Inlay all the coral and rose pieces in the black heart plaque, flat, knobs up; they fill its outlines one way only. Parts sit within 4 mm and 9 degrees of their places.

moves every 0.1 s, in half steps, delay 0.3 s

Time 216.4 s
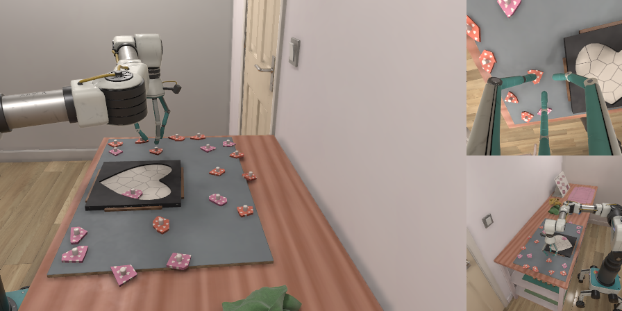C525 R439615532500600500444500417041t500473699i523514699m476514699e441554442

R497502503
hold
hold
hold
R498508499t500502500i499499500m501499500
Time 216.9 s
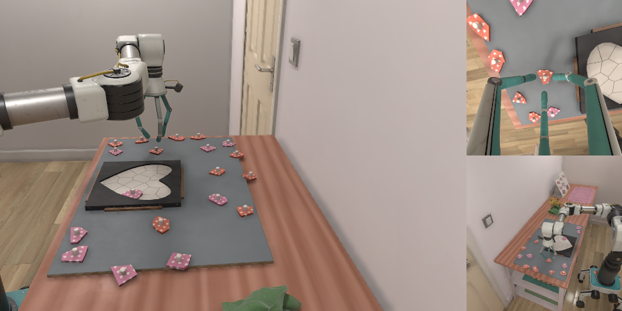C525 R439616536500600500444500417041t500473699i523514699m476514699e439554444

R496520499t500505500i494496500m506496500
R495534497i492495500m509495500
R495542497t500505500i497498500m503498500
R498542499t500505500i497498500m503498500
R498536499t500502500e501516498
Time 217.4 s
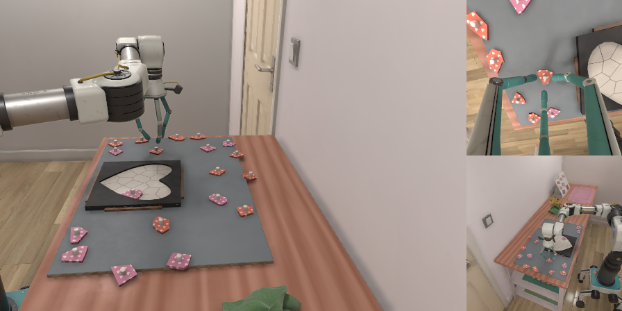C525 R439619536500600500444500417030t500477699i518511699m482511699e440556444

R498528501t500505498i492495498m508495498
R498518501t500504500i497499500m502499500
Ri497499501m502499501
Rt500502501i498499501m501500501
Rt500504501m503499501
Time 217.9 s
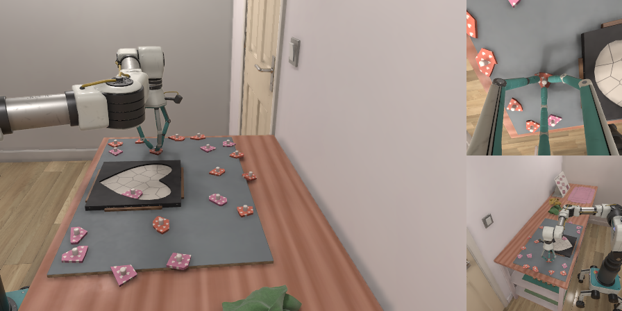C525 R439626535500600500444500417016t500485698i512507698m488507698e440559443

Rt500504500i496497500m504498500
Rt500505500m504498500
Rt500503499i498498499m502498499
Rt500507498i493496497m507496497
R496490501t500510496i488493495m511493495
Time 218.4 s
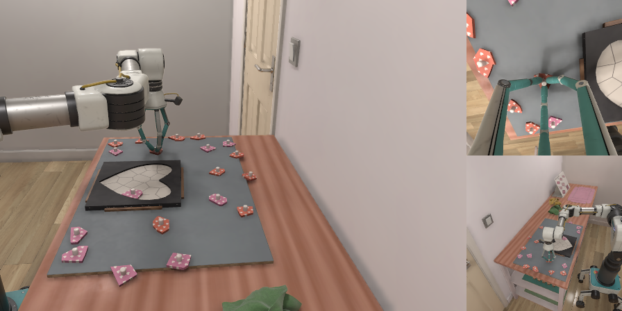C525 R439626535500600500444500417010t500489700i509505700m490506700e440560443

R498480501t500509496
R500458492
R506442476500498500500
R518440443500496500500
R528450412500494500500
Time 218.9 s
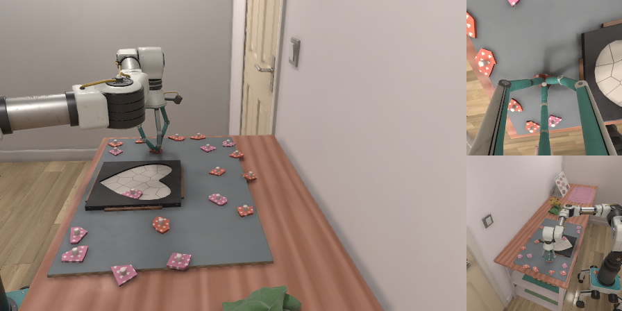C525 R439624535500600500444500417007t500491699i508505699m491506699e440558443

R540466384500492500500e537488389
R544482368500490500500e536496372
R543494365500490500500e531504366
R542504369498492501500e522512374
R535514389498494501500e514516395
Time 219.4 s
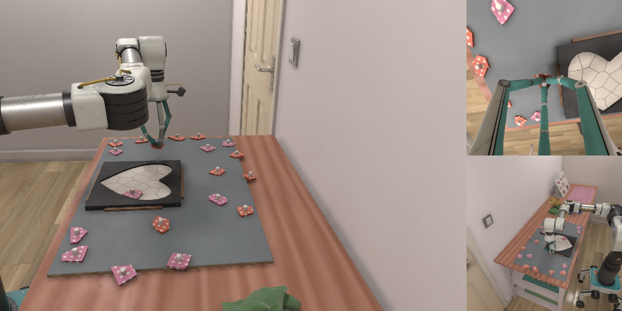C525 R445615518500600501447501415007t500491699i508505699m491506699e446555426

R525524417498494501500
R515530448
R505528474
R502522491
R499514498t500507498i489494495m511494496
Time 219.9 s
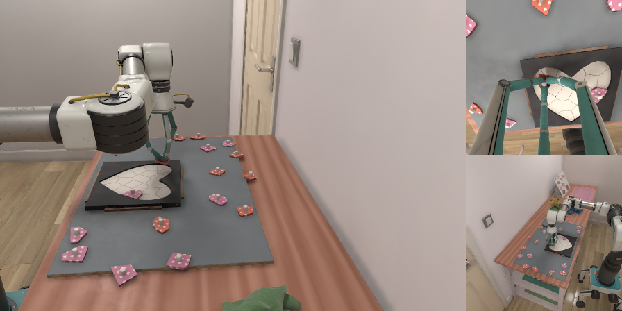C525 R452618497500600501452501413007t500491699i508505699m491506699e450558406

R498506501
hold
hold
hold
R501502502496502501500
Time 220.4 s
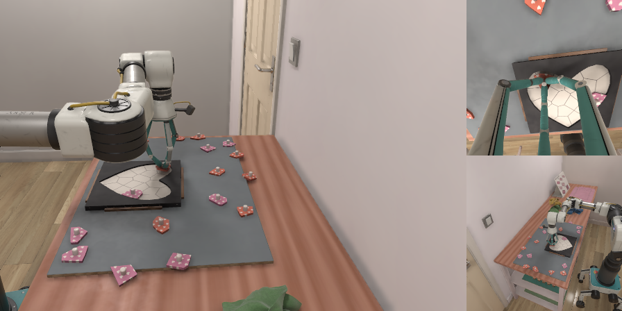C525 R453622496500600500452500412007t500490699i508505699m491505699e450559405

R501504502493504504500
R501508502
R501510502
R502508501
R504506501
R502504501
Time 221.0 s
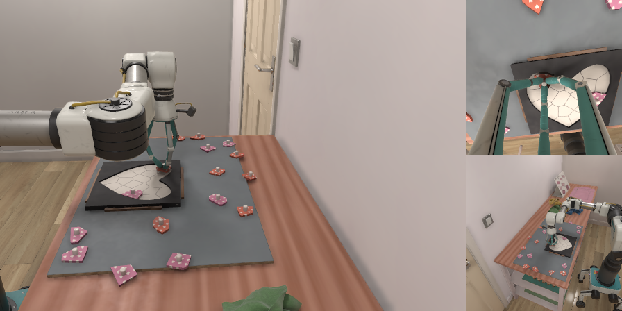C525 R453623496498600497451497413007t500490699i508505699m491505699e450560407

R501504502
R501502502
hold
hold
Rt500508497i487492494m514492494
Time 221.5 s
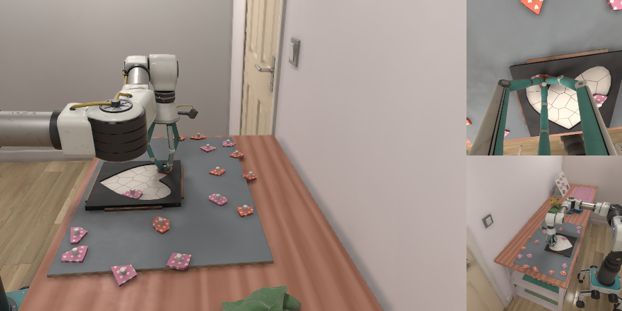C525 R454624496498600497451497413007t500490699i508505699m491506699e450560407

R499502502
Rm513492494
hold
hold
Rt500504499i493496497m507496497
R498498501t500499500i500499500m500500501
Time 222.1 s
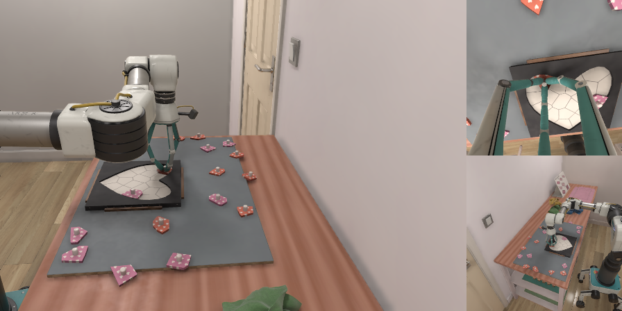C525 R454624496498600497451497413009t500490699i509506699m490507699e449561407

R498496501i501500500m499500500
R498494501t500498500i501501500m499500500
R499490502t500498500i502501500m498501500
R499482502t500500499i500500499m501500500
R495464505500504500500t500495500i505502500m496502500
R491452513500512500500t500488501i510505501m490505500
R479448537499536498500t500486501i513507501m488506500
R464458566499562498500t500490500e494470562
R448472594499586496500t500495500e488474586
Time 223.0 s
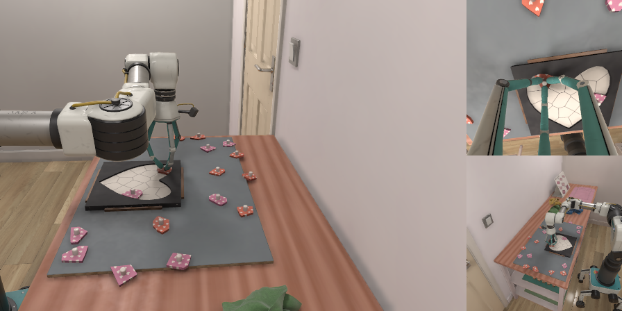C525 R454620497498600497449497414022t500483699i514509699m485509699e449558408

R439484611499604496500e482478604
R431492622499614496500e475484610
R430498624501618496500e469488616
R430498626501620496500e461488618
R430498626501620496500e455490618
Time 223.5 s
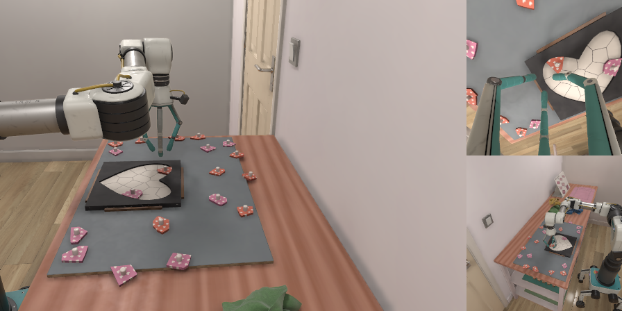C525 R446615511498600498415497448042t500473699i524514700m477514699e447553424

R430498626501620498500e447490620
R430500624501620498500e440492617
R431498622501618498500e433492613
R435500614501612498500e429496606
R447502595501592498500e436500585
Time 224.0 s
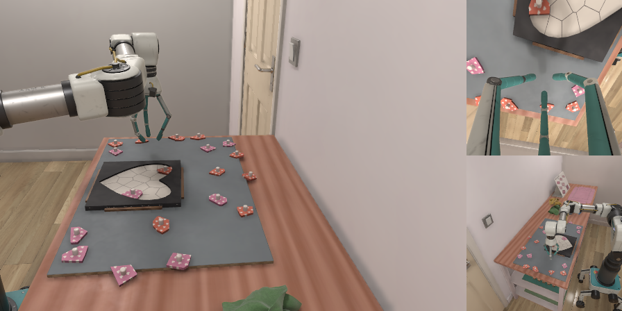C525 R433615536499600498404500527042t500473699i524514700m477514699e437550448

R459504571501570498500e447498566
R474504542501542498500e467502540
R485504523
R494502508502508499500
hold
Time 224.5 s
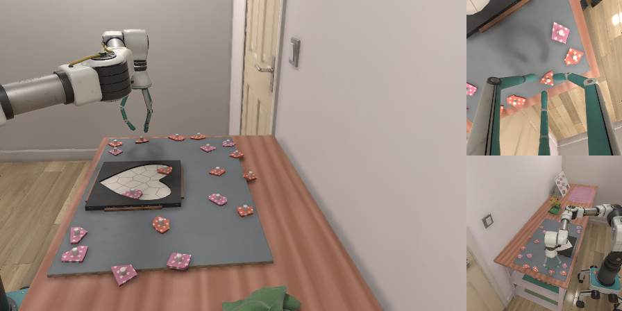C525 R422615556500600499440501580042t500473699i524514700m477514699e425549465

hold
hold
hold
hold
R499498498
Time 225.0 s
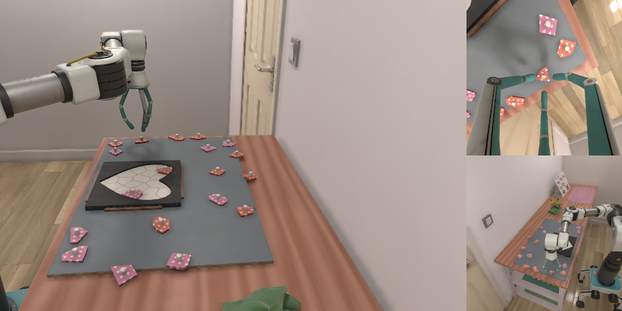C525 R421616558500600500445500583042t500473699i524514700m477514699e424550466

R499498496
hold
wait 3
R499508498t500505500i496497500m505497500
R499518498t500510500m508495500
R499532498t500505500i496497500m504498500
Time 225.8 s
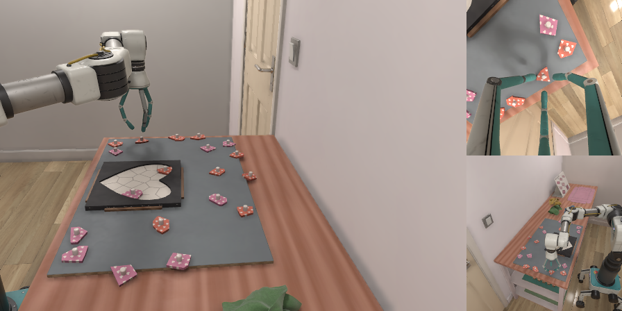C525 R421616558500600500445500583042t500473699i524514700m477514699e425550466

R499540498t500504500i496498500m504498500
R499542498t500502500i496498500
R499538498i497498499m504498499
R498528499t500507498i492495497m509495497
R498518499t500504500i496498500m503498500
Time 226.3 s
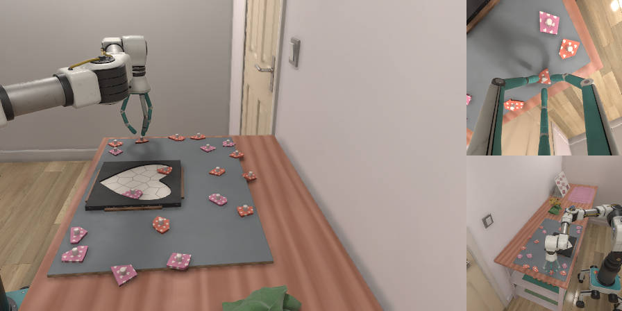C525 R421622557500600500445500583025t500481699i517510699m484509699e425553465

Rt500503501m501499501
Rt500501502i499500502m500500502
Rt500504501i497498501m503498501
Rt500505500i496498500m504498500
Rt500503499m502499499
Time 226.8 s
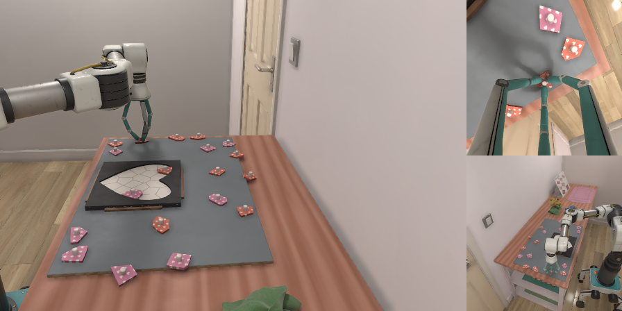C525 R421626557500600500445500583014t500487700i512507699m489507699e426556465

Rt500506497i493496497m507496497
Rt500510496i488492495m512492495
R498490501t500511496i486491494m514491494
R499480498
R502458491500492500500i487492494m513492494
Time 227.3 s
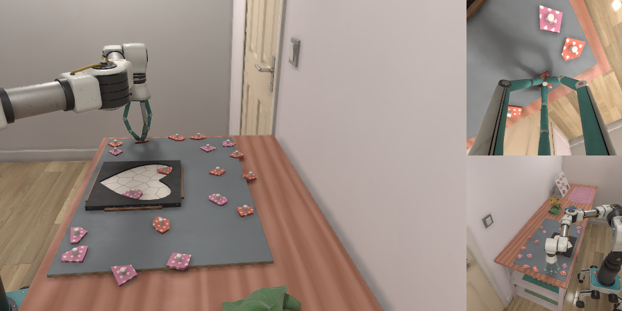C525 R421626557500600500445500583007t500491699i509506699m491505699e426556465

R507442480500478500500e512468482
R520438458500450500500i487493494e528468457
R532448432500420500500e545476436
R541466413500398500500e557490417
R546482401500384500500e560502406
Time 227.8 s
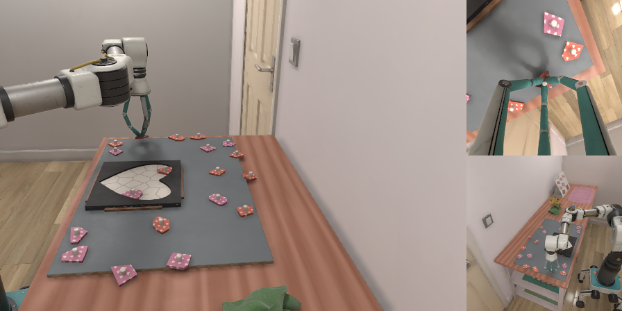C525 R422619555500600500436500577007t500491699i509505699m492505699e428552463

R548492394500376500500e558508400
R550496392498374501500
R550498392498372501500
R550498394498372501500
R548498394500372500500e537512397
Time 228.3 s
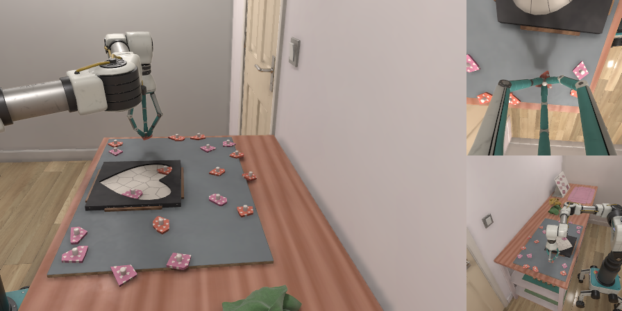C525 R432615536500600500401500511007t500491699i509505699m492505699e439551444

R548498394499372498500
R549500396498374499500
R547506403498380499500
R539514419498398501500
R529524438498422501500
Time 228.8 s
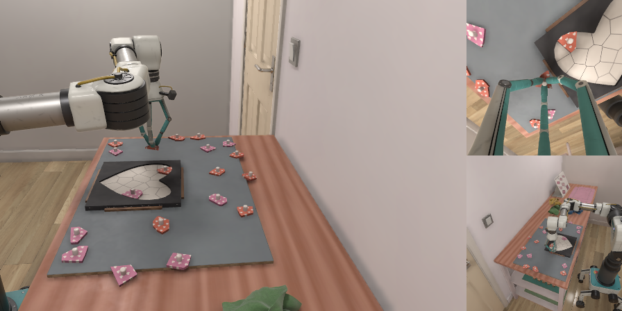C525 R443615515500600501428501431007t500491699i509505699m492505699e447554423

R516528460498450501500
R507528480
R500520494
R498514499500496500500e500504494
R498506501
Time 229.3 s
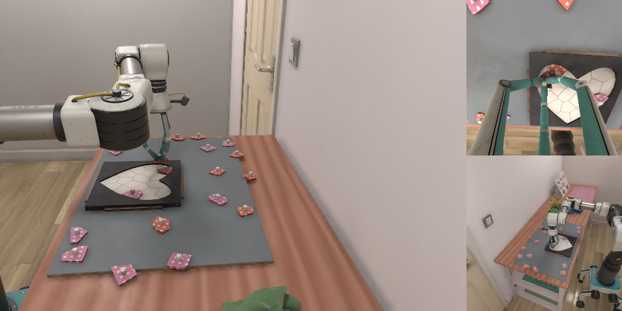C525 R449619502500600500471500404007t500491699i509505699m492505699e449558412

hold
hold
hold
hold
hold
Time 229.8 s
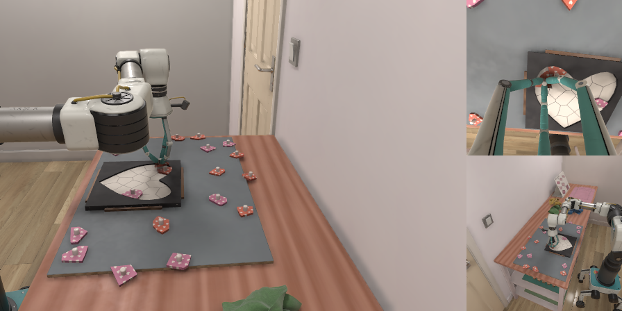C525 R449621502500600500473500404007t500491699i509505699m492505699e449558411

R497498503
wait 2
R499502504
R499506504500502500500t500509497m514493495
R499508504
R499510504
R503508503
R507506504
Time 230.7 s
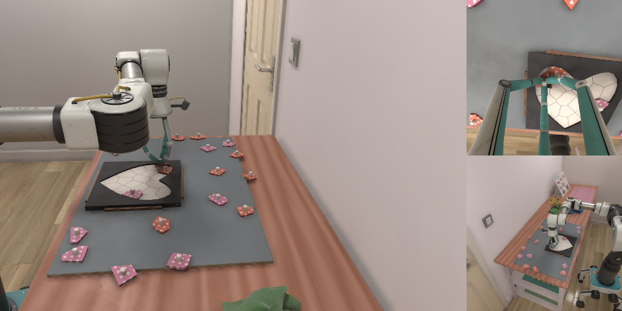C525 R449622503500600500472500404007t500491699i509505699m492505699e449559411

R507504504
R505502503
hold
R501500502
hold
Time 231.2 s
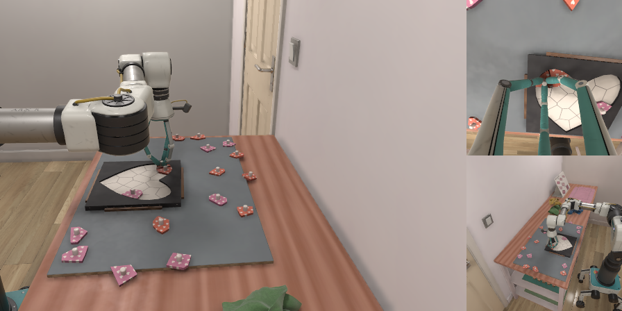C525 R450624503500600500472500404007t500491699i509506699m492505699e449560412

hold
R499500502t500504498i493496497m507496497
Rt500499500i500499500m501500500
R499498502i501500500m499500500
R499494502t500498500i501501500m499501500
R498490501t500498500i502501500m498501500
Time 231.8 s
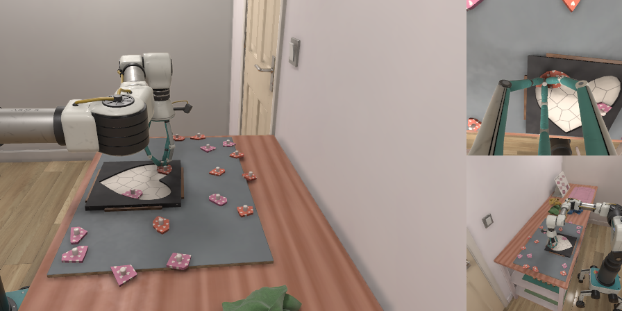C525 R450624503500600500472500404008t500491699i509506699m491506699e449560412

R498482501t500499500i500500499m500499500
R499466498500502500500t500494500i504502500m495502500
R508452492500504500500t500489500i510505500m491505500
R530450471500512500500t500486501i512506501m488507500
R553458449500520500500
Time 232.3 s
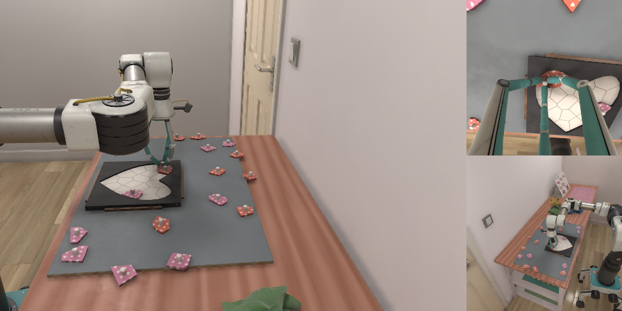C525 R451623503500600500472500404012t500488699i511507699m489507700e449559412

R578472428500530500500
R593484413500534500500e501492425
R601492405500538500500t500499500
R604496402499538498500
R604498402499540498500
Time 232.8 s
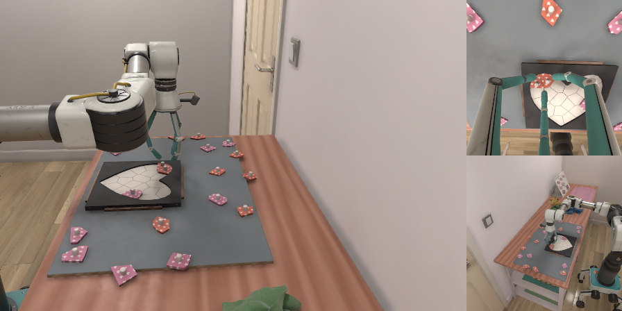C525 R460615495500600500461500408041t500473700i523513700m477514700e450556403

R605498404498540499500
R607498403498540501500
R607498403500540500500e495498458
R606498401499540498500e494496460
R604496402499538498500
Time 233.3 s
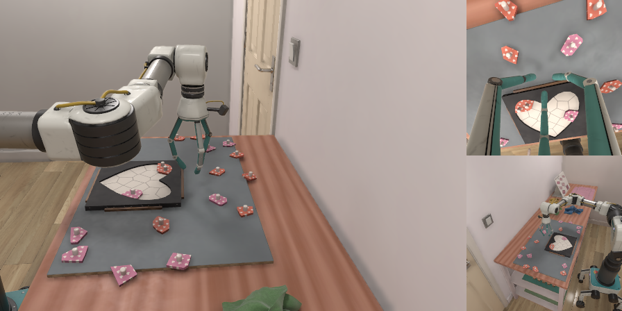C525 R481615476500600500438500422041t500473700i523513700m477514700e449556390

R601496405499538498500
R596498410499536498500
R578500428499530498500
R558502445499522498500
R533502468
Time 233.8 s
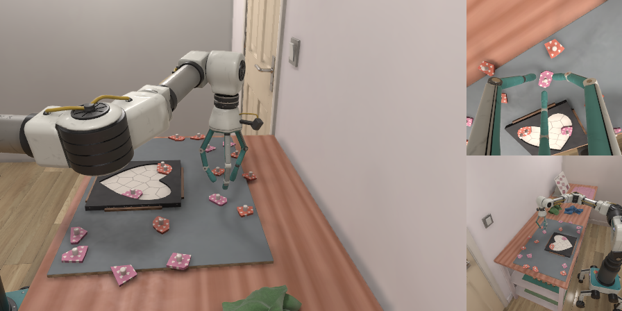C525 R503615457500600501419500441042t500473700i523513700m477514700e448555383

R515502486
R505502495
R499500498498502499500
hold
hold
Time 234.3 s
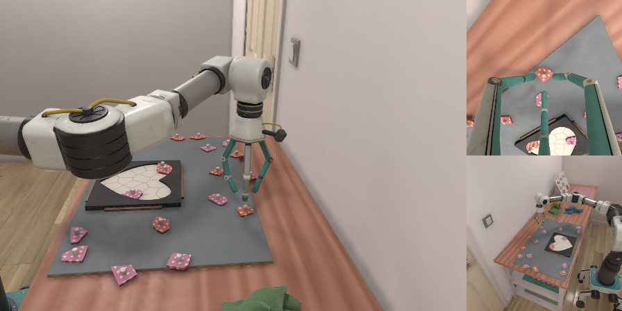C525 R513615448500600501413500452042t500473700i523513700m477514700e448556383

R497496503500500500500
hold
hold
hold
R499508502t500504500i497498500m503498500
R499518502t500506500i495497500m504497500
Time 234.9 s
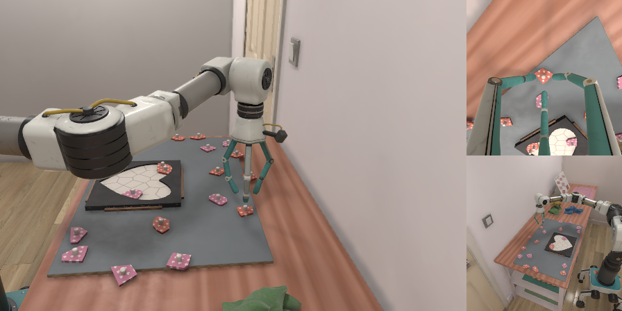C525 R513616448500600500412500452042t500473700i523513700m477514700e448556383

R499534502t500506500m504497500
R499540502t500506500i495497500m505497500e501516502
R499542502i496498500m505497500
R499536502t500505498i494497498m506497498
R498528501t500503500i498499500m502499500
R498516501t500504500i496498500m504498500
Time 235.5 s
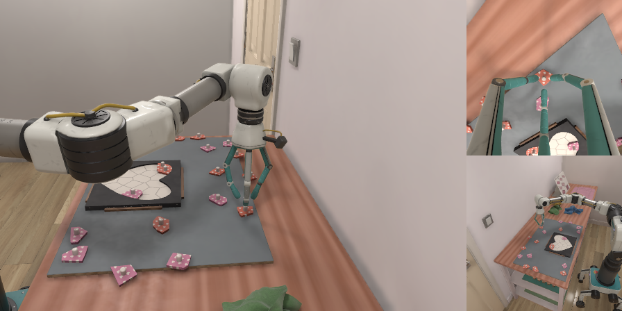C525 R513621448500600500412500452026t500481700i517510700m482510700e448558383

Rt500503501m502499501
R496502501t500505500i496498500m504498500
Rt500505500i496498500m504498500
Ri496498500m504498500
Rt500503499i497498499m503498499
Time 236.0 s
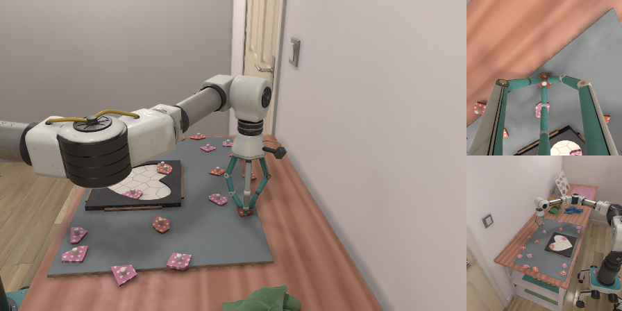C525 R513626448500600500412500452014t500487700i511507699m488507699e448560383

Rt500507497i492495496m508495496
R498496501t500511496i487492494m513492494
R498488501t500510496
R497478503
R488458509500506500500
R476440519500514500500
R448438539500530500500
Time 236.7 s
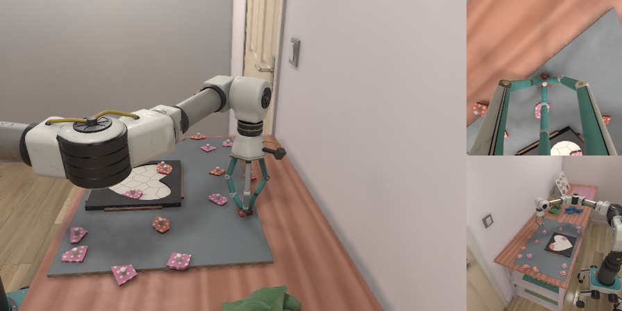C525 R513626448500600500412500452007t500491699i509505699m491505699e448560383

R420448556500546500500e500480500
R399468572500560500500e501488502
R387480582500570500500e502494508
R379492588500574500500e502500514
R377496591501576502500e504500524
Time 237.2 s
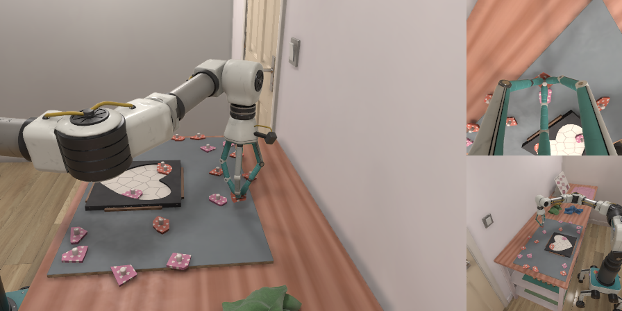C525 R505616454500600500405500468007t500491699i509505699m491505699e448556383

R375498591501576502500
R377498589501576502500
R377498589501576502500
R377498589501576502500
R377498589501576502500e506494561
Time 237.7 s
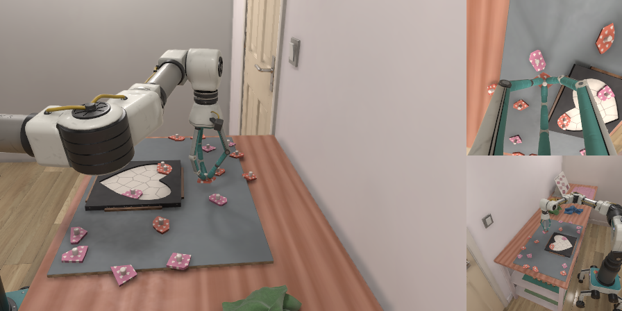C525 R482615471501600500402501518007t500491699i509505699m491505699e448555387

R377500589500576500500
R380500588500576500500
R384504585500572500500
R403514571501560502500
R426524555501546502500
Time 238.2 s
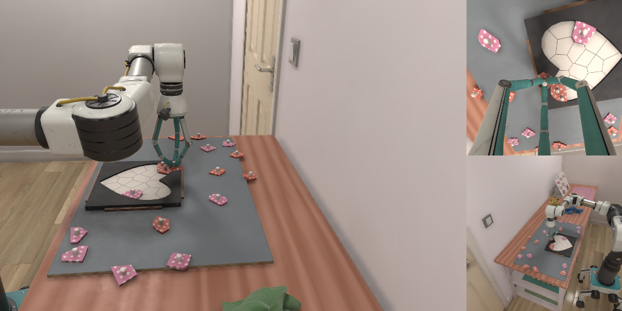C525 R458615489501600500423501564007t500491699i509506699m491505699e449554400

R453530533501530502500
R474528517
R487520507t500508497m513493495
R495512503
R496506501
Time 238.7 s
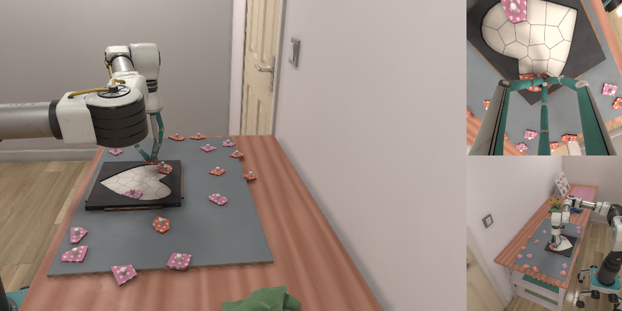C525 R442619500500600499450501587007t500491699i509506699m491505699e449555410

hold
hold
hold
R498502501499504498500
R498504499501508498500
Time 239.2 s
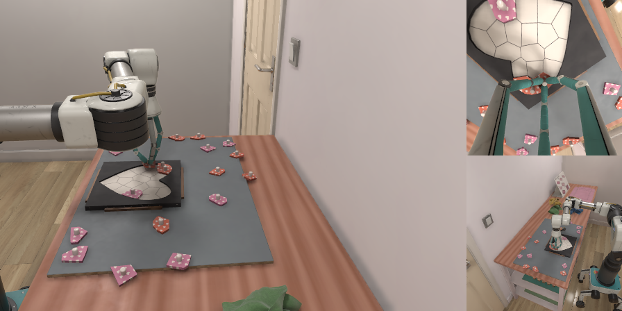C525 R441621501500600500451500587007t500491699i509505699m491505699e449557410

R498508499
R498510499499504498500e501500496
R501510504
R504506509
R504504509
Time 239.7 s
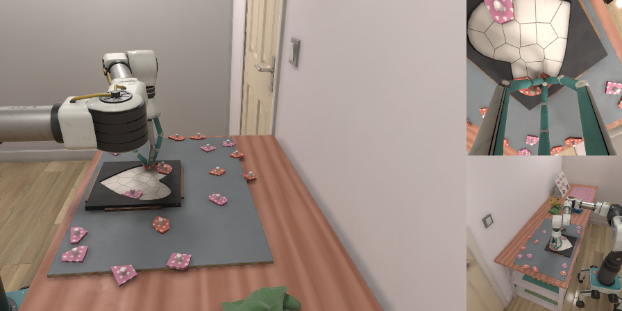C525 R441623501500600500454500589007t500491699i509505699m491505699e449557409

R502502508
hold
hold
hold
R498500501t500506498i490495496m509495496
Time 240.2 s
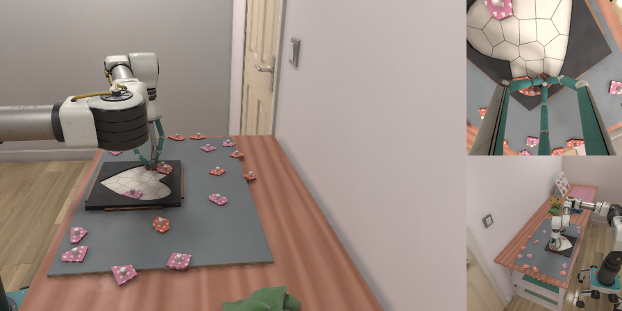C525 R442624502501600500454501589007t500491699i509505699m491505699e449557411

Rt500502499i497498499m503498499
R498498501t500499500i501500500m499500500
R498496501t500499500i501501500m499501500
R498490501t500498500i502501500m499501500
R498480501t500500499i500500499
R499464498500502500500t500497500i502501500m498501500
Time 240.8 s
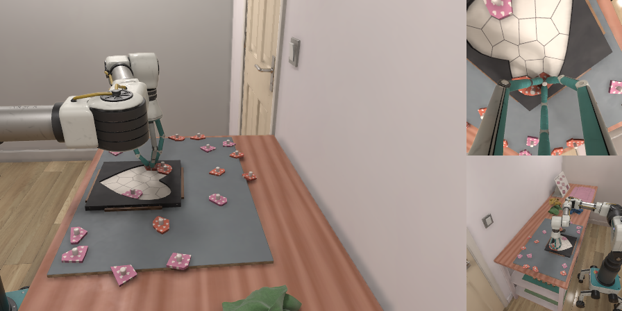C525 R442624502501600500454501589010t500489699i510506699m490506699e449557411

R501452487500504500500t500491500i508504500m492504500
R510450458500510500500t500485501i513507501m488507500
R517458425500518500500
R528472393500524500500m494503500
R534484371500530500500t500498500e492496370
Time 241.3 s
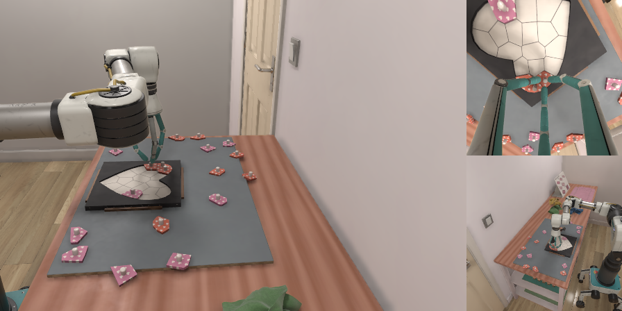C525 R442618500501600500456501590028t500479699i518510699m482510699e449554409

R537494360500532500500e483500360
R538496355500534500500e475500358
R536498354500534500500
R536498354498534501500
R536498356498534501500
